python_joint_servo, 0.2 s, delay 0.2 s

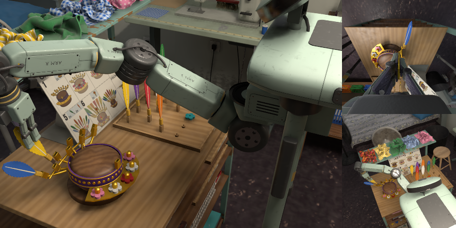R joints -11 120 -96 53 -70 116 154, 701 340 279, 1 -24 -97, 100 0 1, 1. Torso joints 606. Base. Camera 54 896 874, 35 -76 -56, -91 -42 1
arm.servo_j([-0.192, 2.089, -1.668, 0.929, -1.215, 2.017, 2.682])
arm.gripper.move(0.001)
torso.move(0.606)
base.move(0.000, 0.000, 0.000)

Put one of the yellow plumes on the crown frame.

arm.servo_j([-0.223, 2.090, -1.715, 0.906, -1.216, 2.005, 2.668])
arm.gripper.move(0.000)
torso.move(0.605)
